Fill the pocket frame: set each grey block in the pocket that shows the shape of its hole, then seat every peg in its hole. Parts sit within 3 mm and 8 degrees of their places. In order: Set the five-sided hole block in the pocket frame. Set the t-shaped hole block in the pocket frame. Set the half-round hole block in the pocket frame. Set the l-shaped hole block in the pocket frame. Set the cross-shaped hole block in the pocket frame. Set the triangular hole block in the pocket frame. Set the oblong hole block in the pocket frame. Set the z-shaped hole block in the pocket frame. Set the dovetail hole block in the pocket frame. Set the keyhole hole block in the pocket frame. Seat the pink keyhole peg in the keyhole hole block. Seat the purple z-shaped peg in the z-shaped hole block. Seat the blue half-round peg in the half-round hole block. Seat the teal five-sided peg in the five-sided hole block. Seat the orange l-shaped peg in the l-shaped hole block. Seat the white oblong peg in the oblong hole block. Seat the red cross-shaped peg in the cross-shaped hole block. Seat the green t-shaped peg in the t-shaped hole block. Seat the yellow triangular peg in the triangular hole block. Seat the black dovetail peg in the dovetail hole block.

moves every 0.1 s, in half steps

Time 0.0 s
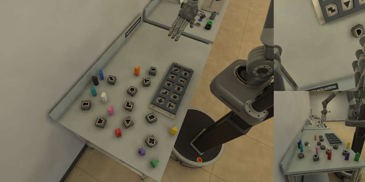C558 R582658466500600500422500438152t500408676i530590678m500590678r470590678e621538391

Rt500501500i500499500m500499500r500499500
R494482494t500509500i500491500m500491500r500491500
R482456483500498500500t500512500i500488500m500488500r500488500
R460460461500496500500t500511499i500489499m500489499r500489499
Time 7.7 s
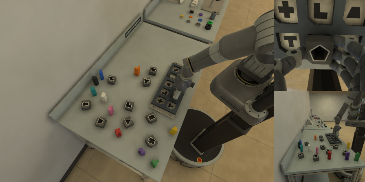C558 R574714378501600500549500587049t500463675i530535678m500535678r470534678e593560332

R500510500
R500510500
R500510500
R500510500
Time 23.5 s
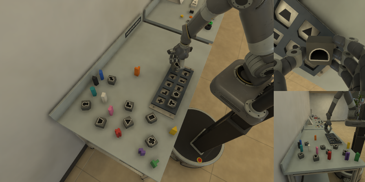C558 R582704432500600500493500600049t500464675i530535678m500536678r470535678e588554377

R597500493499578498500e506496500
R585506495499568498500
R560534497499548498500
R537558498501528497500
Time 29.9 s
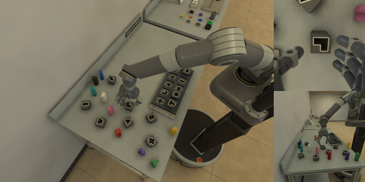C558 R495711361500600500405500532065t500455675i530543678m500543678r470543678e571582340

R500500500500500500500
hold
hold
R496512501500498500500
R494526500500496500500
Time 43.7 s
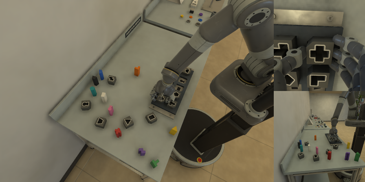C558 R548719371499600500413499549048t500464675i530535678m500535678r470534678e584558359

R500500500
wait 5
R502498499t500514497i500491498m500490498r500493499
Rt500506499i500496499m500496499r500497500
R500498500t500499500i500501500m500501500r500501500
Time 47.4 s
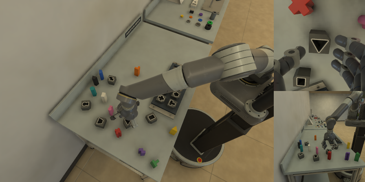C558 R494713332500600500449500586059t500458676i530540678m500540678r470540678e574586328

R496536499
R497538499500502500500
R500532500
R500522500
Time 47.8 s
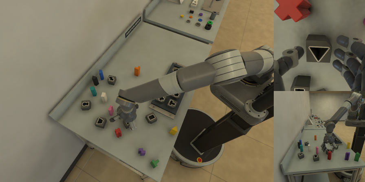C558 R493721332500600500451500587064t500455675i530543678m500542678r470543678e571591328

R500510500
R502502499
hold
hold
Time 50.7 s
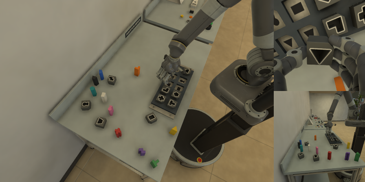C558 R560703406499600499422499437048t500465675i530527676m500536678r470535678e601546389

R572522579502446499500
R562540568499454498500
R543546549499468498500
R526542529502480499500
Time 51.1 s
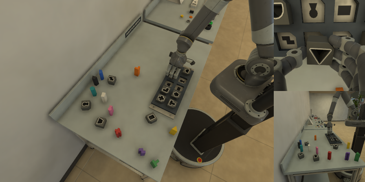C558 R574711421500600499448499414048t500465675i530527676m500536678r470535678e605549404

R513524513
hold
R500498500500500500500
hold
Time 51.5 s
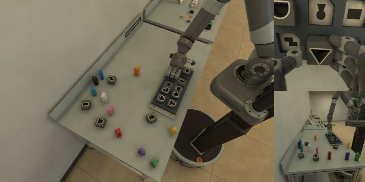C558 R575714422500600499452499412048t500465675i530527676m500536678r470535678e603551407

hold
R500500500
R501504502501500502500
R499506504501498502500
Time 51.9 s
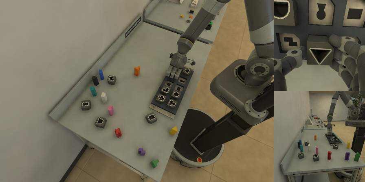C558 R575714423499600499452499412048t500465675i530527676m500536678r470535678e603552407

R499508504
R500510500
R502512499
R500510500
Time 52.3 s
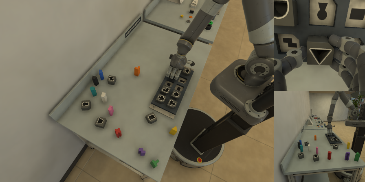C558 R575717423499600499453499412048t500465675i530527676m500536678r470535678e602553409

R500510500
R500510500
R500510500
R500510500
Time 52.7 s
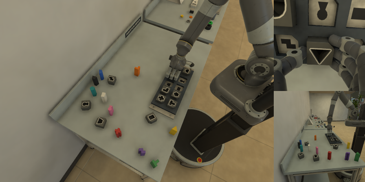C558 R575719423499600499453499412048t500465675i530527676m500536678r470535678e600555409

R502506499
R500500500
R500500500
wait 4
Rt500513497i500498499m500488498r500491498
R502498499t500505499i500499499m500495499r500496499
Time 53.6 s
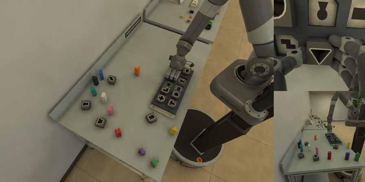C558 R575719423499600499453499412049t500465675i530527676m500536678r470535678e600555410

Rt500499500i500501500m500501500r500501500
R500496500t500498500i500502500m500502500r500502500
Rt500497500i500504501m500503500r500503500
R500496500t500497500i500505501m500504500r500504500
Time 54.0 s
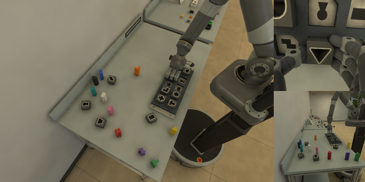C558 R575719423499600499453499412054t500462675i530529677m500539678r470538678e600555409

R501494502t500492500i500512501m500507500r500507500
R501490502t500494500i500512501m500504500r500505500
R500482500i500510501m500502500
R500474500
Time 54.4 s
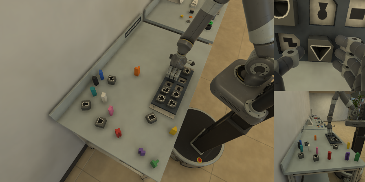C558 R575715423499600500453499412064t500456675i530541678m500543678r470543678e602553408

R498456507500510500500t500498501
R495442516500526500500
R491440530500550500500i500501500
R487448542498570501500
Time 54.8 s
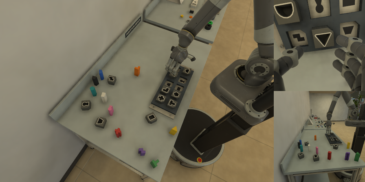C558 R574703428499600500430499428066t500454676i530542678m500543678r470543678e610546403

R483470550497582499500
R483492552499586498500
R483502552499586498500
R483500552500584500500
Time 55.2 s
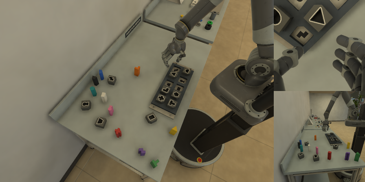C558 R570701439499600499401499487066t500454676i530543678m500543678r470543678e607547402

R485500551502584499500
R485500551502584499500e462520494
R483500550500584500500e462522494
R483500552500586500500
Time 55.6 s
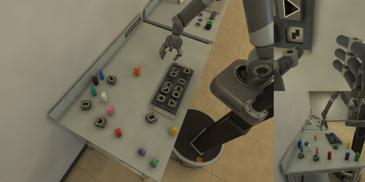C558 R566701451500600500414500550066t500454676i530543678m500543678r470543678e599552402

R484500554500586500500
R483500552500584500500
R483500552502584499500
R485500549502584499500
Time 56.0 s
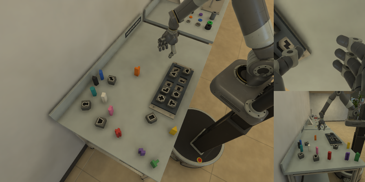C558 R563701462500600500463500593066t500454676i530543678m500543678r470543678e591558402

R485500551500584500500
R485500551500584500500
R484500547501578502500
R486500540503566501500
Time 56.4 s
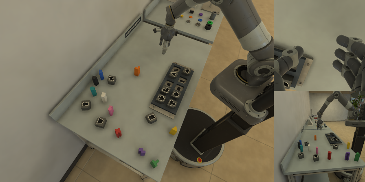C558 R559701473500600499524501597066t500454676i530543678m500543678r470543678e583566403

R492500528502548499500
R495500516500528500500
R498500507501512502500
hold
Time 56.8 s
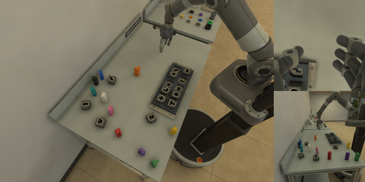C558 R559701476500600499542501591066t500454676i530543678m500543678r470543678e580570403

hold
R500500500
hold
B499500505
B497500515
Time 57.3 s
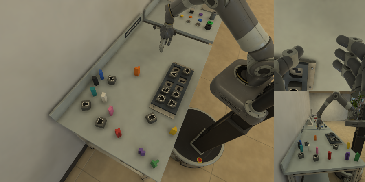C558 R558701476499600500542501591066t500454676i530543678m500543678r470543678e580569403

B494500526
R499498496 B492500535
B490500544
R499500498 B488499553
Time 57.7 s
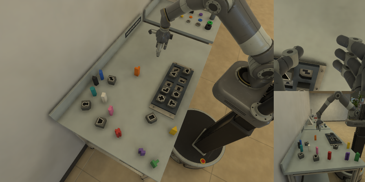C558 R549701462499600499532501595066t500454676i530543678m500543678r470543678e579569392

B486499561
B484499566
R500498500 B483499571
B483499575
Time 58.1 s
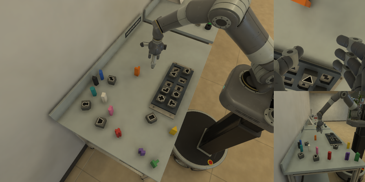C558 R535701433500600499512501599066t500454676i530543678m500543678r470543678e578569370

B482499577
B482499578
R502500499 B482499578
R500500500 B482499577
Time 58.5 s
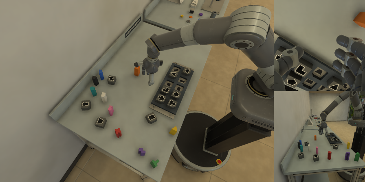C558 R526701395500600499488500599066t500454676i530543678m500543678r470543678e583569344

B483499574
B484499569
B486499562
B487499555
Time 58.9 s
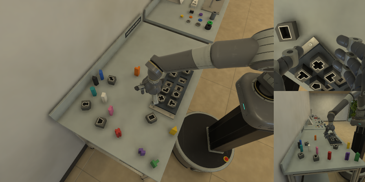C558 R526701361500600500468500595066t500454676i530543678m500543678r470543678e593569323

B489499547
R501500502 B491499538
R499500504 B493500529
Re498504494 B495500519
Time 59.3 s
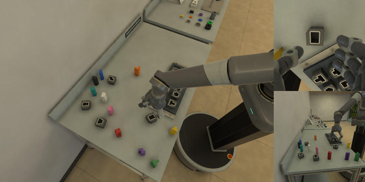C558 R530701341500600500456500590066t500454676i530543678m500543678r470543678e601569312

B498500508
hold
R499502503
hold
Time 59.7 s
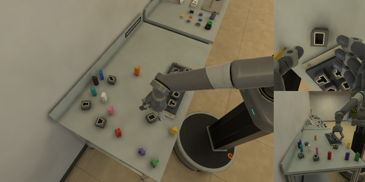C558 R530701339500600499455500589066t500454676i530543678m500543678r470543678e601570310

hold
hold
hold
R499520498
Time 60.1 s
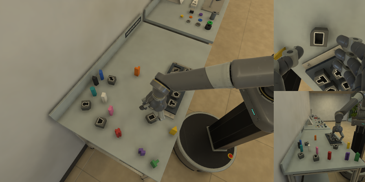C558 R530701340500600499455500589066t500454676i530543678m500543678r470543678e601570310

R497542497
R497560497
R497564499
R499558498
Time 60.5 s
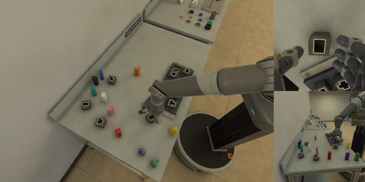C558 R530715339500600499455501589066t500454676i530543678m500543678r470543678e596577310

R500548500
R502536499
R500524500
R500512500
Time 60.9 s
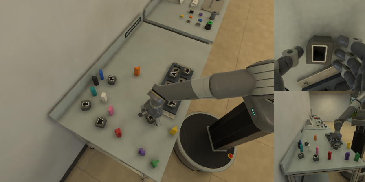C558 R530722339500600499455501589066t500454676i530543678m500543678r470543678e593582310

hold
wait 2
Rt500509500i500492500m500492500r500492500
Rt500512500i500488500m500488500r500488500
Rt500512500m500488500
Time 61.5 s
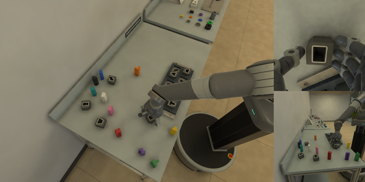C558 R530722339500600499455501589055t500460676i530537678m500538678r470538678e593582310

Rt500505499i500498500m500497500r500498500
Rt500511497i500496499m500497499r500497499
Rt500517495i500493498m500493498r500494498
R506480506t500517495i500491498m500491498r500492498
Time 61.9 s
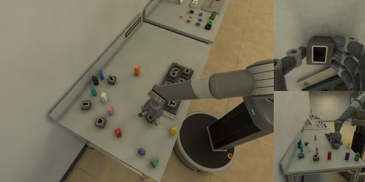C558 R530722339500600499455501589049t500463676i530535678m500536678r470535678e593582310

R516440516500496500500t500518495i500489497m500489497r500490498
R533414536500490500500
R554412560502482499500
R569438574501476497500i500490498m500490498
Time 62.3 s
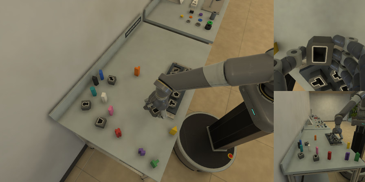C558 R537706346499600500448500586048t500463676i530534678m500535678r470535678e601568315

R575472581499476498500e527450550
R575494581499476498500
R575500581501474497500
R575500581501474497500
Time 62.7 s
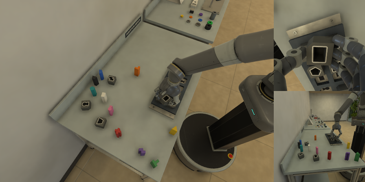C558 R553703364500600500433500574049t500464676i530535678m500535678r470535678e606558327

R577500582499476498500
R577500580500476500500
R575498581500476500500
R571498576499478498500
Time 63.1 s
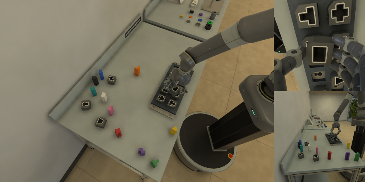C558 R570703382499600500420500559049t500464676i530535678m500535678r470535678e610552343

R565500569501480497500
R552522555502482499500
R533556536500488500500
R519560519
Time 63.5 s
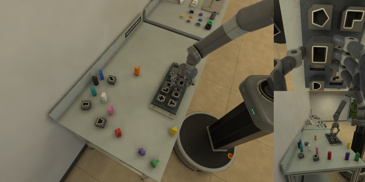C558 R582709394500600500412500548049t500464676i530535678m500535678r470535678e610553356

R507530508
R502504499
hold
hold
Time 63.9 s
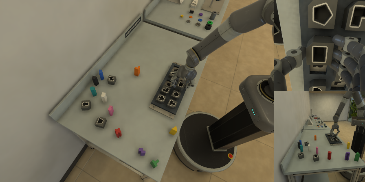C558 R583712395500600500412500548049t500464676i530535678m500535678r470535678e608555359

R501502502
R504504505501500504500
R504506507
R504508505
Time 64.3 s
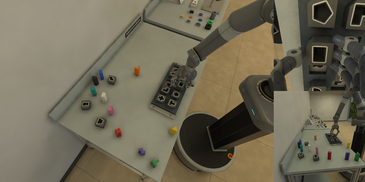C558 R583713396499600500412499548049t500464676i530535678m500535678r470535678e608555361

R500510500
R499510498
R500510500
R501512502
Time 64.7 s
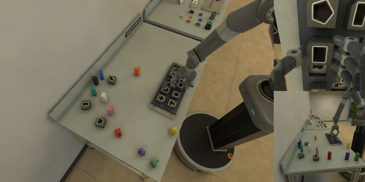C558 R583716396499600500412499548049t500464676i530535678m500535678r470535678e607557362

R500512500
R499510498
R500510500
R501510502
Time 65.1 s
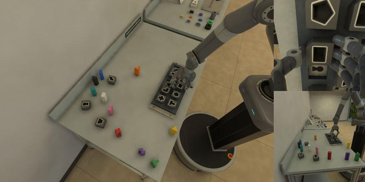C558 R583718396499600500412499548049t500464676i530535678m500535678r470535678e606558364

R500510500
hold
R500500500
R500500500
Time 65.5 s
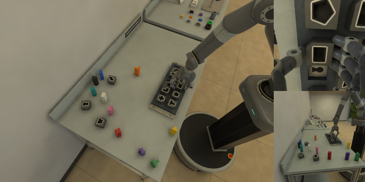C558 R583719396499600500412499548049t500464676i530535678m500535678r470535678e605559365

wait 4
Rt500511498i500493499m500493499r500494499
R501498497t500503500i500498500m500498500r500498500
Rt500499500i500501500m500501500r500501500
R500496500t500498500i500502500m500502500r500502500
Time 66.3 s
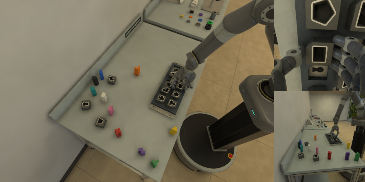C558 R583719396499600500412499548050t500462676i530535678m500536678r470535678e606558365

Rt500497500i500504500m500504500r500504500
R500496500t500495500i500506500m500505500r500506500
R500494500t500494500i500506500m500505500r500506500
R500490500
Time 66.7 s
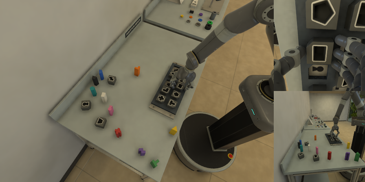C558 R583718396498600500412499548060t500458676i530541678m500541678r470541678e606558364

R501482502
R499474503
R486456509500510500500
R471442520500524500500
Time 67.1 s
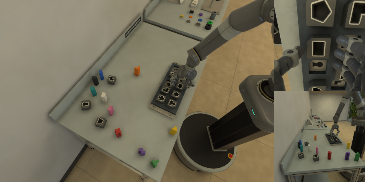C558 R582712397498600500414498551064t500455676i530543678m500542678r470543678e609554360

R441440538500546500500
R417450555499564498500
R403470563499574498500
R400490567499578498500
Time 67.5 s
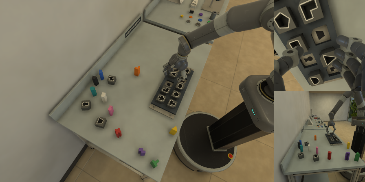C558 R566701408499600500444499583064t500455676i530543678m500542678r470543678e604558352

R400500567500578500500
R402502566500576500500
R410502559501572502500
R423502553501562502500
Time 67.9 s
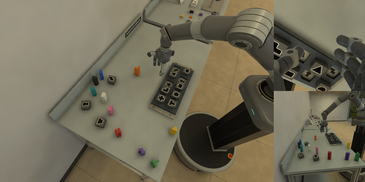C558 R545701422501600500500500600064t500455676i530543678m500542678r470543678e589576353

R447500536501544502500
R468500523501526502500
R485498511501512504500
R497500503
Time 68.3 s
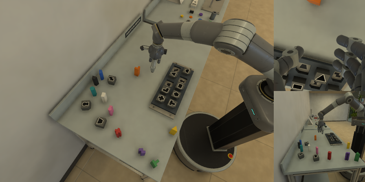C558 R536701428500600500524500597064t500455676i530543678m500542678r470543678e585584356

hold
hold
B501500501
B505500509
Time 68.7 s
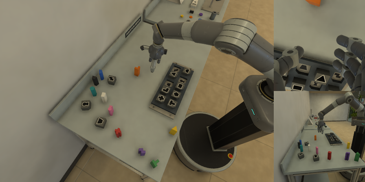C558 R536701427499600500523500597064t500455676i530543678m500542678r470543678e585584356

B512500523
R497500497 B520501539
R496502495 B527501552
B532502560
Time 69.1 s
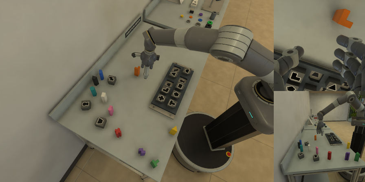C558 R520701410499600500512501599064t500455676i530543678m500542678r470543678e576584344

R499500498 B535502566
B536502566
B533502562
B528502555
